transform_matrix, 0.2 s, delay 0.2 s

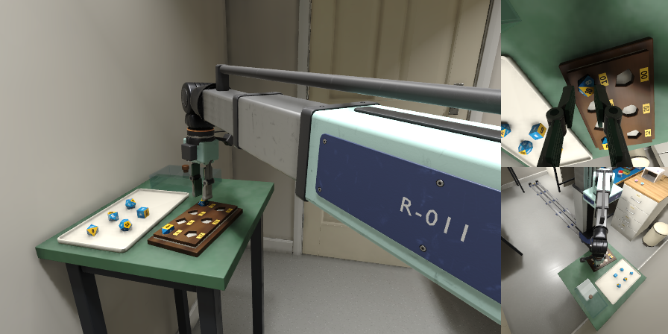R 573 -529 56, 4 3 -100, -91 41 -3, 24. Base. Camera 274 89 337, 26 -92 -31, -96 -26 -2
matrix: -0.407 -0.913 0.043 0.573 -0.912 0.408 0.030 -0.529 -0.045 -0.027 -0.999 0.056; gripper: 0.024
base: 0.000 0.000 0.000

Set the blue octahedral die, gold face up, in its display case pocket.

matrix: -0.056 -0.985 0.160 0.629 -0.963 0.011 -0.269 -0.473 0.264 -0.170 -0.950 0.067; gripper: 0.034
